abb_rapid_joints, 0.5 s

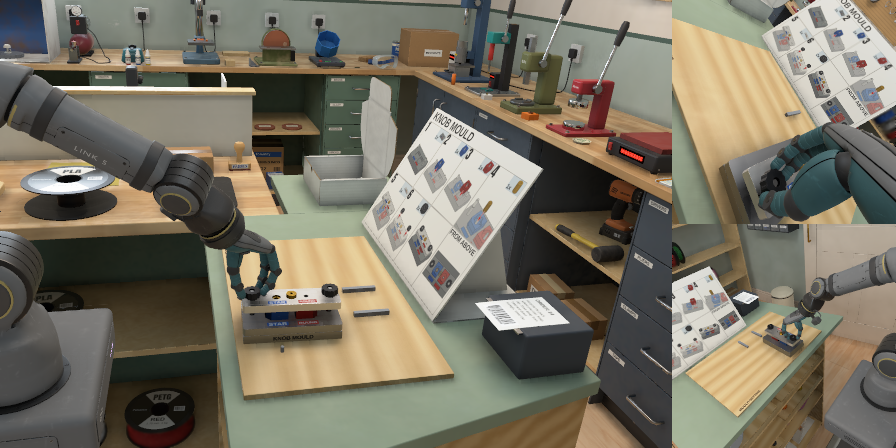R joints -1 -16 -6 137 31 30 -51, 396 30 939, 0 0 -100, 92 39 0, 21, tips 13 23 105, 20 57 105, 6 56 106. Torso joints 474. Base. Camera 305 -785 1398, 24 89 -39, 97 -23 5
MoveAbsJ [-0.9,-16.1,-5.8,136.6,31.1,29.8,-51.2], vmax, fine, tool0;
g_MoveTo 21.1;
Set_thumb [12.6,22.7,105.1];
Set_index [20.4,56.6,105.3];
Set_middle [5.6,56.2,106.0];
Set_torso [474.1];
Set_base [0.0,0.0,0.0];

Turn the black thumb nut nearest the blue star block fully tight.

MoveAbsJ [35.4,-24.8,41.0,138.5,1.7,26.9,24.8], vmax, fine, tool0;
g_MoveTo 3.3;
Set_thumb [14.9,43.7,97.2];
Set_index [18.7,44.5,102.2];
Set_middle [5.0,46.8,100.9];
Set_base [0.1,0.0,0.0];
